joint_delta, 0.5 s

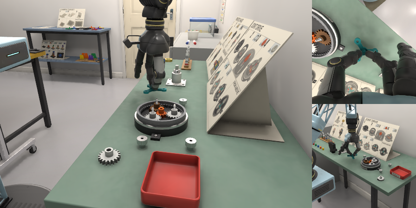R joints 2 37 29 114 -27 37 -71, 612 205 72, -2 3 -100, -43 90 4, 8, tips 0 -17 175, 30 100 174, 0 13 177, -30 101 174. Torso joints 472. Camera 681 -533 313, -7 91 -40, 100 8 1

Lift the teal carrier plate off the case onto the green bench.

R468535474501477460528492t500518492i500494502m500473486r500494503
